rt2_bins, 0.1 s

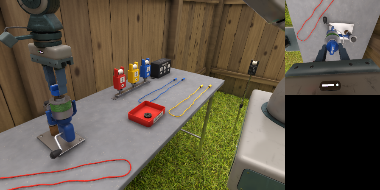R 636 246 967, 0 0 -100, 100 6 0, 34. Camera 185 500 1181, 48 -75 -45, -83 -55 2

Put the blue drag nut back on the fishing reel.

0 128 128 127 128 128 128 199
